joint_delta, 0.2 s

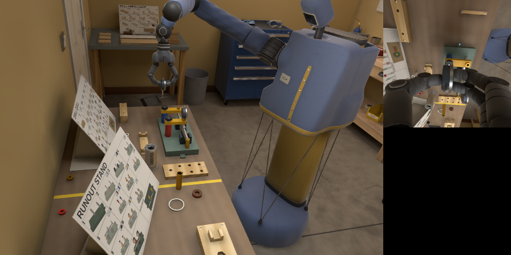R joints 130 58 -118 111 -77 24 -16, 710 -368 237, 9 18 -98, -93 37 -1, 16, tips 0 -20 158, 15 19 160, -15 19 160. Torso joints 596. Base. Camera 1402 783 845, -52 -67 -53, -82 57 8

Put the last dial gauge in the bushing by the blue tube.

R512506499571524502572485t500506497i500495498m500494498 B500500500
